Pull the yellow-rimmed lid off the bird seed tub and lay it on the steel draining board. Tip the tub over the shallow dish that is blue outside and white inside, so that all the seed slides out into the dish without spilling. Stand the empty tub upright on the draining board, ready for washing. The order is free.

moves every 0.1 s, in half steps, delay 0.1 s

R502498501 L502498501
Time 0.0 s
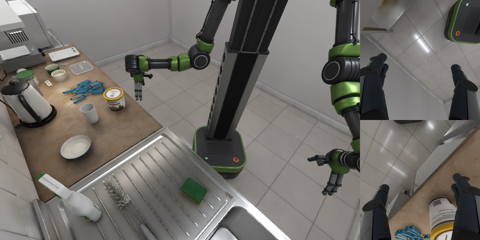C547 R444668467500600500496500400126t500425646i512574647m488574647e528606462 L655668330500600500504500600126t500575645i512426647m488426647e658581393

R501494498495506503500 L489496494499508502500
R498488493489516507500 L469490481495520503500
R497478485480528515500 L440480466492536507500
R495470478474540520500 L412468456489552507500
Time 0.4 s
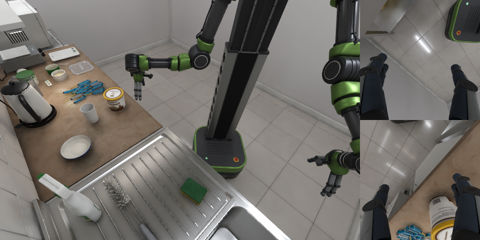C547 R443666465496600495489495401126t500425646i512574647m488574647e529606462 L650667327499600498513502599126t500575645i512426647m488426647e655578391

R493464474467550525500 L392458456489564507500
R492462471463554527500 L382452463492570507500
R491458470462556526500 L379444473495572506500
R492456471462556526500 L377438482497572508500
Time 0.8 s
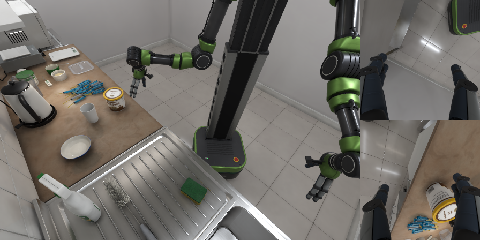C547 R441660460478596480463473411126t500425646i512574647m488574647e533607463 L632660320493600495548507587126t500575645i512426647m488426647e644571386

R492454471462556526500 L378432490498572506500
R494454469460556525500 L376426496501572506500
R495454471460556525500 L377422505502572504500
R494452469460556525500 L376418509503572502500
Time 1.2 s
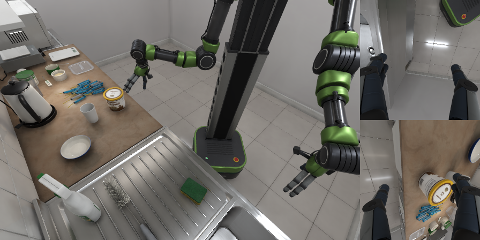C547 R439653455457586471444450434126t500425646i512574647m488574647e539608464 L611648318489599499579510561126t500575645i512426647m488426647e633566386

R494450469460556525500 L376414515504572501500
R492448471459556523500 L375408516504572501500
R494446472460556522500 L377404520506572502500
R494444472458556521500 L378402526506572502500
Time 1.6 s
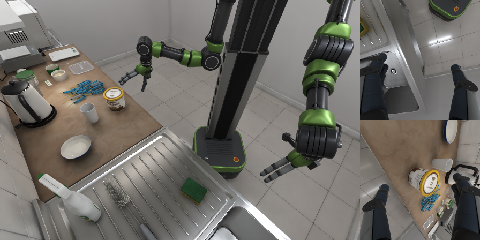C547 R437645449437572471436430467126t500425646i512574647m488574647e546608464 L590634321489599506597509525126t500575645i512426647m488426647e620559387

R494442472458556521500 L380398530504574501500
R495440473457556522500 L382396534504574501500
R494438475457556522500 L383394535502574501500
R496438476455554521500 L383392538502572501500
